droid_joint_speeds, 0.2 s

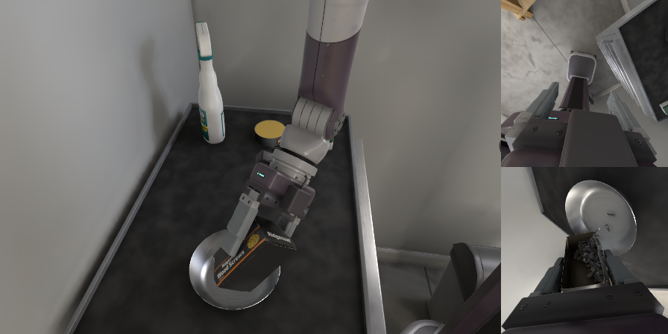R joints 39 55 6 118 -57 -48 -63, 476 -346 104, 71 22 -66, -70 23 -68, 71. L joints -41 4 11 121 0 45 41, 287 -9 295, 0 0 -100, 0 -100 0, 94. Torso joints 921. Camera 640 -110 536, -42 -60 -68, -81 58 -1

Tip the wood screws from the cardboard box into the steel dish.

[0.11, 0.09, -0.08, -0.10, -0.35, -0.08, 0.67, 0.28, 0.00, 0.00, 0.00, 0.00, 0.00, 0.00, 0.00, 0.00, 0.000]
